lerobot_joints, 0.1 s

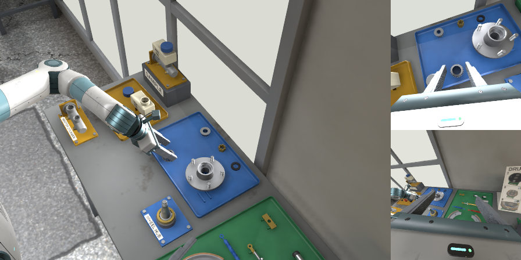R joints 23 52 34 140 -94 94 37, 485 -371 351, 79 44 -43, 30 -89 -35, 128. L joints 64 40 -75 119 -139 84 67, 642 153 41, 54 -8 -84, -14 -99 0, 61. Torso joints 697. Camera 301 -598 1130, 33 55 -77, 87 -50 1
{"right_j1.pos": 23.4, "right_j2.pos": 52.1, "right_j3.pos": 33.6, "right_j4.pos": 140.3, "right_j5.pos": -93.6, "right_j6.pos": 93.7, "right_j7.pos": 36.9, "right_grip.pos": 100, "left_j1.pos": 64.2, "left_j2.pos": 40.1, "left_j3.pos": -75.3, "left_j4.pos": 119.4, "left_j5.pos": -138.7, "left_j6.pos": 84.1, "left_j7.pos": 67.0, "left_grip.pos": 47, "t1.pos": 696.5}

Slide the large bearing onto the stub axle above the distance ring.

{"right_j1.pos": 23.4, "right_j2.pos": 52.1, "right_j3.pos": 33.6, "right_j4.pos": 140.3, "right_j5.pos": -93.6, "right_j6.pos": 93.7, "right_j7.pos": 36.9, "right_grip.pos": 100, "left_j1.pos": 62.8, "left_j2.pos": 39.9, "left_j3.pos": -76.0, "left_j4.pos": 118.7, "left_j5.pos": -140.4, "left_j6.pos": 82.9, "left_j7.pos": 67.1, "left_grip.pos": 47, "t1.pos": 696.4}
